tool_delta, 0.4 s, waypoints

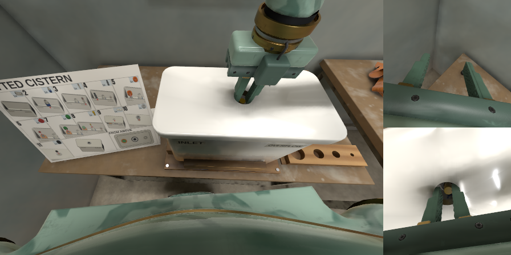R 115 219 194, 0 100 1, 100 0 -4, 17. L -530 134 374, -43 57 70, 85 0 52, 56. Base. Camera 505, 0 88 47, 100 0 0

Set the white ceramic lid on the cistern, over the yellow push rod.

R500500503500500499513 L500500500499500500500 B500500500
